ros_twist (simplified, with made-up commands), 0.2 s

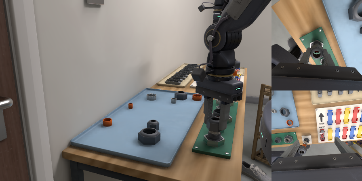R 372 -404 1056, 1 0 -100, 0 -100 0, 110. L 301 151 891, 0 -1 -100, 85 -52 0, 38. Base. Camera 240 806 1164, 39 -88 -28, -91 -41 -1

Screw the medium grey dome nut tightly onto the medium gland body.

right_twist: {linear: {x: 0.000, y: 0.000, z: 0.000}, angular: {x: 0.00, y: 0.00, z: 0.00}}
right_gripper: {position: 0.110}
left_twist: {linear: {x: 0.001, y: 0.002, z: -0.034}, angular: {x: 0.00, y: 0.00, z: 0.00}}
left_gripper: {position: 0.028}
cmd_vel: {linear: {x: 0.000, y: 0.000}, angular: {z: 0.00}}
